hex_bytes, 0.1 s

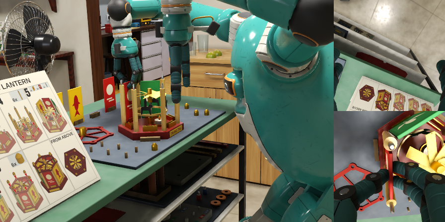R -133 285 1435, 7 100 -4, 88 -8 -46, 0, tips 0 -7 145, 12 9 146, -12 8 147. L 17 191 903, 0 100 -1, -9 -1 -100, 126, tips 0 75 145, 12 -74 147, -12 -74 147. Base. Camera 445, -1 26 97, 100 4 0

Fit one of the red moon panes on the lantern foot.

7F78048348027F6871FFF8007C082680083381A80083381A800800800800800800000800800800800800800800800800800800800
